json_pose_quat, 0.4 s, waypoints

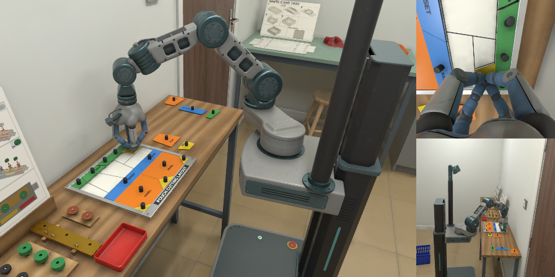R 554 103 30, 0 0 -100, 62 -78 0, 8, tips 0 -14 157, 14 0 157, 0 14 157, -13 0 157. Base. Camera 66 929 634, 22 -82 -53, -96 -27 3
{"arm": {"position": [0.554, 0.103, 0.030], "rotation": [0.001, -0.944, -0.330, -0.001], "gripper": 0.008, "thumb": [0.000, -0.014, 0.157], "index": [0.014, 0.000, 0.157], "middle": [0.000, 0.014, 0.157], "ring": [-0.013, 0.000, 0.157]}, "base": [0.000, 0.000, 0.000]}

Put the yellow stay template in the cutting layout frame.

{"arm": {"position": [0.554, 0.103, 0.032], "gripper": 0.022, "thumb": [0.000, -0.021, 0.157], "index": [0.021, 0.000, 0.157], "middle": [0.000, 0.021, 0.157], "ring": [-0.020, 0.000, 0.157]}}
